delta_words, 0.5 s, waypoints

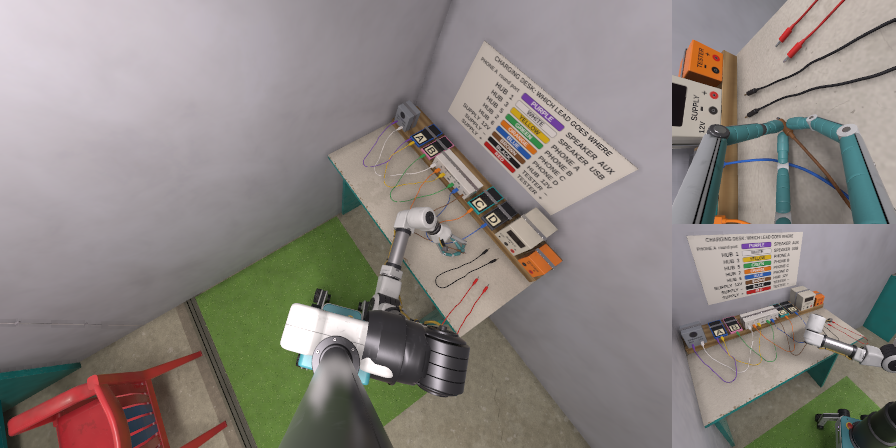R 521 1105 308, 72 65 -24, -61 76 21, 7, tips 0 -7 200, 10 4 200, -10 4 200. Base. Camera 1142, 0 93 36, 100 0 0

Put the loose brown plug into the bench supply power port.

R right 16 up 112 away 5 tipaway 1 ccw 1 tipleft 3 close 3t500499500i497500499m503500499 B500500500
